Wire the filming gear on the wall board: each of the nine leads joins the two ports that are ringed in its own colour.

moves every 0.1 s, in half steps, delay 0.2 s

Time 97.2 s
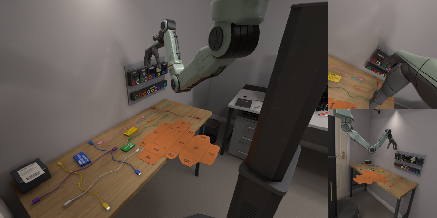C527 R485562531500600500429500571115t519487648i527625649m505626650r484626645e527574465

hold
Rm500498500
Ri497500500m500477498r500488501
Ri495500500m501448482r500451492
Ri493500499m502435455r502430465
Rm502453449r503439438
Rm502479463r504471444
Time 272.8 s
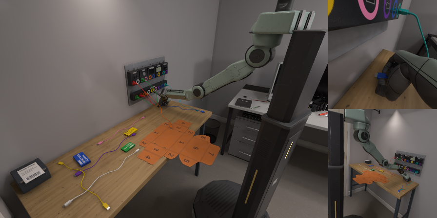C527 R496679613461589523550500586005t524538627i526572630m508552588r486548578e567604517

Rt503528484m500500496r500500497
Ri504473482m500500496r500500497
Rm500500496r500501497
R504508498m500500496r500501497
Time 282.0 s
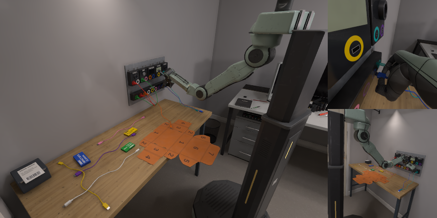C527 R507635624459586532559498580006t524538628i524572630m508554575r486552566e573608518

hold
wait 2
R499502502t500513495m500500501r500499501
R496504502
R495502503
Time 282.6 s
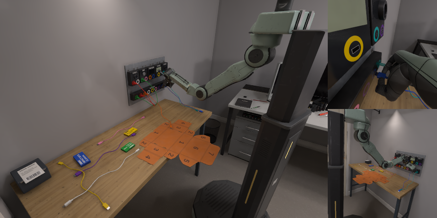C527 R507635624459586532559498580006t524538628i524572630m508554575r486552566e573608519

R495500503
R496498505
hold
R499500502t501514494i503485492
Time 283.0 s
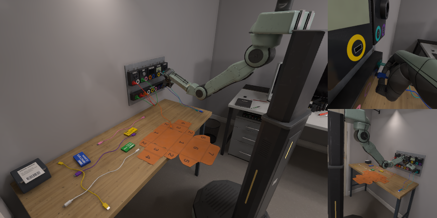C527 R506636625459586532560498580006t523538628i524572630m508554576r486551567e572607519

R497502500
R496502502
R496500505t502517492i504482490
Rt502520490i504480487
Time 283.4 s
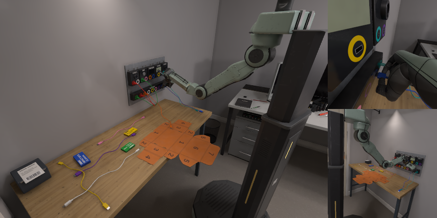C527 R506635625459585532560498580006t523538628i524572630m508554576r486551567e572606519

Rt503523488i505478485
Rt504526486i506475483
Rt505528484i506473480
hold
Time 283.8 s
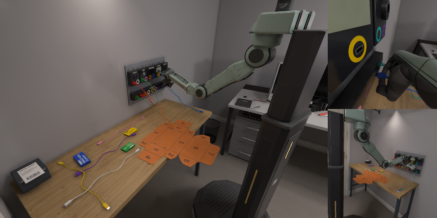C527 R506635625459585532560498580005t522539628i524571631m508554576r486551567e572606519

hold
hold
hold
hold
hold
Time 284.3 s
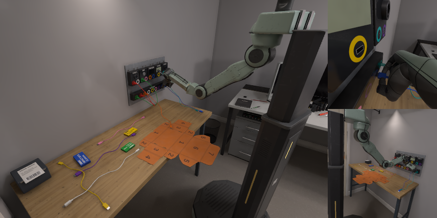C527 R506635625460586532560498580005t521539628i524572631m508554576r486551567e572606519

R499502504
R500502506
R499500507
hold
R498500506
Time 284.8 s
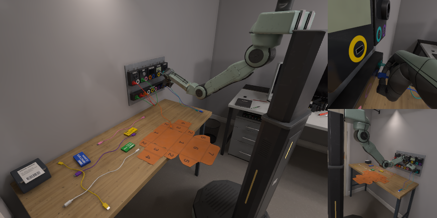C527 R506635625460586532560498580005t521539628i524571631m508554576r486551567e572606520

R495500506
hold
R493500508
hold
hold
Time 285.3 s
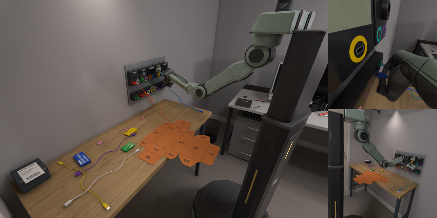C527 R506635626460586533560498580005t521539628i524571631m508554576r486551567e572606520

R497500500
R504500493500500500500
R510500488
R519500484t505526485i506474481
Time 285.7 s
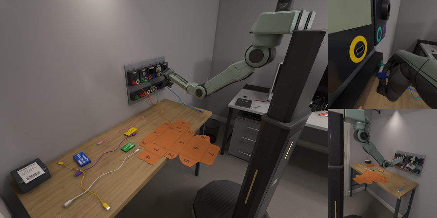C527 R506635625460585533560498580005t521539628i524572631m508554576r486551567e572607519

R523500483t505522488i505477484m500500498r500501499
R520500486499500502500t504519491i504481488m500501497r500501498
R509502492t503514494i503484491
R501500498t502512495i502486492
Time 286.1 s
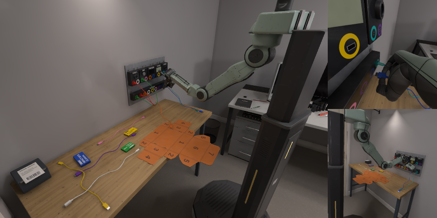C527 R510635622460585533560498580005t523539628i524572631m508554575r486552567e575611516

Rm500499501r500500501
hold
hold
hold
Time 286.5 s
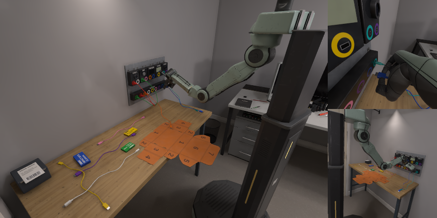C527 R510635621459585532560498580005t523538628i524571631m508554574r486552566e576611516

Rm500500501
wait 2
R491500508498508496500
R483500514497514495500
R481498513498510496500t502514494i503485491m500500501r500499501
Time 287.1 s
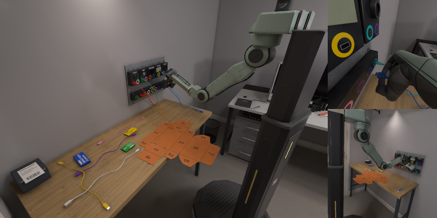C527 R510636622461586533562498579005t523538628i524571631m508554575r486552567e574609517

R488500508t502512495i503487492
hold
hold
hold
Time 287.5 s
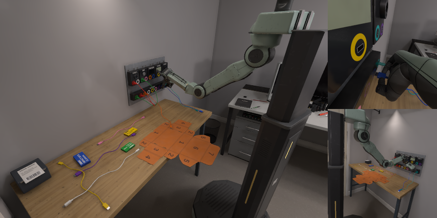C527 R507635624464587534565497576005t524538628i525571630m508554576r486551567e570605519

hold
hold
hold
hold
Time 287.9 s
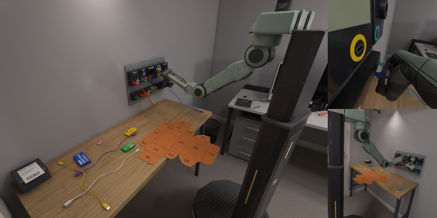C527 R507636624464587534565497576005t524538628i525571630m508554576r486551567e570605519

hold
hold
R499500502
hold
R499498502
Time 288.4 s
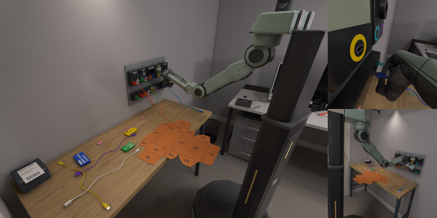C527 R507636624464587534565497576005t524538628i525571630m508554576r486551567e570605519

R497498503
R495498506
R495498506
R496498505
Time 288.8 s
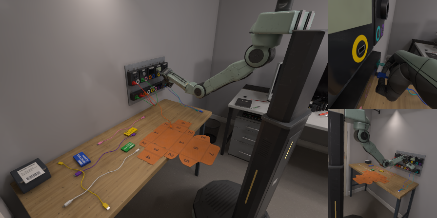C527 R506635625464587534565497576005t524538628i525571630m508554576r486551567e570604520

Rt502515494i502484491
Rt503518492i503482489
R496500502t503521490i504479487
Rt504524488i506477484
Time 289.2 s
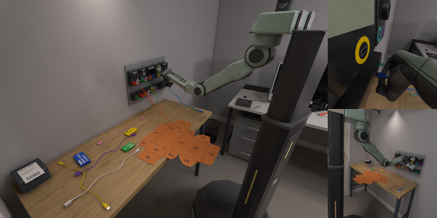C527 R506635625464587534565497576005t523538628i524571630m508554576r486551567e569603520

R495498503t504527486i506474482
Rt505528484i506473480
Rt505528484
hold
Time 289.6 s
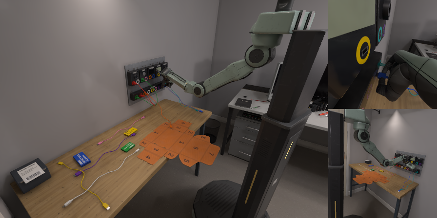C527 R506635625464587534565497576005t522539628i524572631m508554576r486551567e569603521

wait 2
R499498502
R500498500
R500500500
R500502500
R497502503
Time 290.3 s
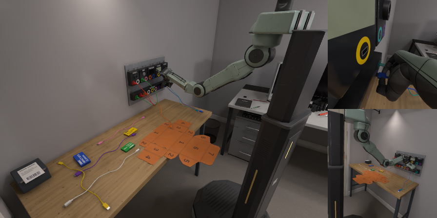C527 R506635625464587534565497576005t522539628i524572631m508554576r486551567e569603520

R496500505t505526485i506474481
R495500506
Rt506528484i507473480
R493500505
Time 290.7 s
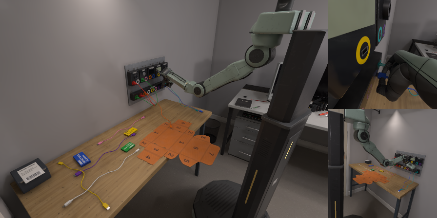C527 R506635626464587534565497576005t522539628i524571630m508554576r486551567e569603521

R492500506
hold
hold
R493500505503500497500
R493500505507500495500
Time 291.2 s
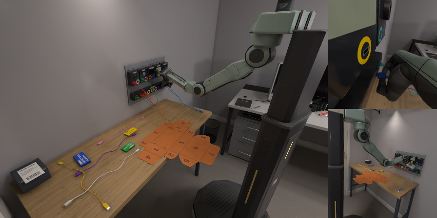C527 R506635626464587534565497576005t522539628i524572631m508554576r486551567e569602521

R493500505508500494500
R493498505508500494500
R490498505505502494500
R488498508503504497500
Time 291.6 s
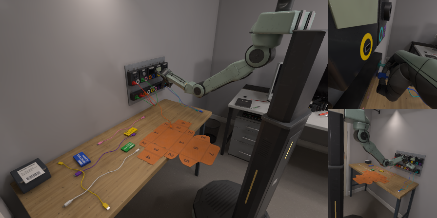C527 R506635626468587538565491575005t522539628i524572631m508554576r486551567e568603519

R485498508502506501500
R482498508503506503500t505528484i506473481
R481498510503502503500
R481498513503500503500
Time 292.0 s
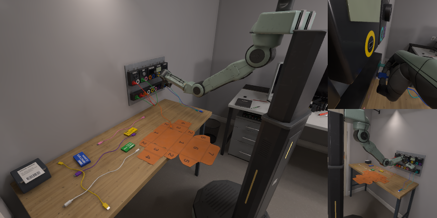C527 R505635626470586540568489573005t521539627i524572631m508554576r486551567e566601520

R480498514
R477498514504500501500
R478498513
R485498508502498501500t508529483i506471480
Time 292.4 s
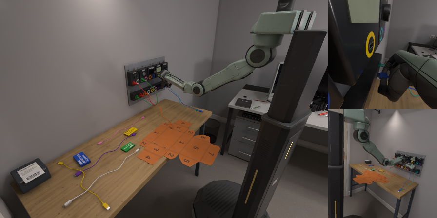C527 R504635627468585542568490572004t518540627i524572631m508554576r486551567e566600520

hold
R489496504
hold
hold
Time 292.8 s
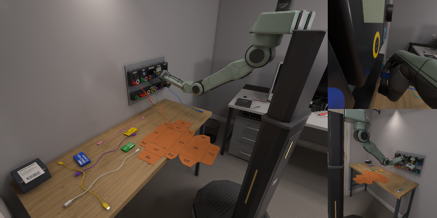C527 R503635628468584543568489572003t518541626i525572630m508554576r486552568e565600520

hold
hold
hold
hold
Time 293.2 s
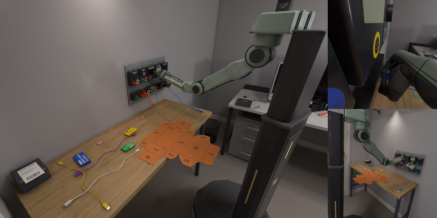C527 R503635628468584543568489572003t517541626i525572630m508554576r486552568e565600520

hold
hold
hold
hold
